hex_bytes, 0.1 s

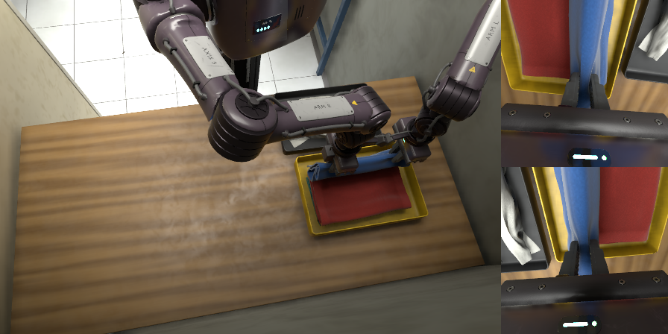R 254 879 314, 1 100 -4, 17 -4 -98, 15. L 435 879 346, 1 100 -4, -18 4 98, 14. Base. Camera 1012, 3 94 33, 100 -3 0

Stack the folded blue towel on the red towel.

8088498487998137FEE8E8047C884086C80C803E99800800800
